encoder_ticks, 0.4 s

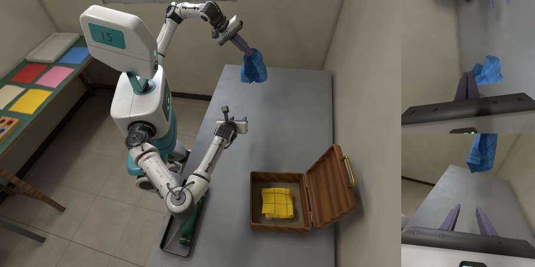R joints 91 60 -90 121 101 -37 -19, 461 -49 196, 30 76 -58, 95 -30 10, 49. L joints 138 44 -103 100 99 -76 -45, 543 176 398, 63 -13 -76, -75 15 -65, 3. Torso joints 312. Base. Camera 380 -800 1052, -9 63 -77, 99 -3 -15
3087,2729,1027,3428,3199,1631,1831,49,3619,2550,875,3189,3177,1187,1541,3,312,0,0,2048

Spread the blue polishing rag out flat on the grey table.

3087,2729,1027,3428,3198,1631,1832,49,3619,2550,875,3189,3177,1186,1540,0,312,0,0,2048
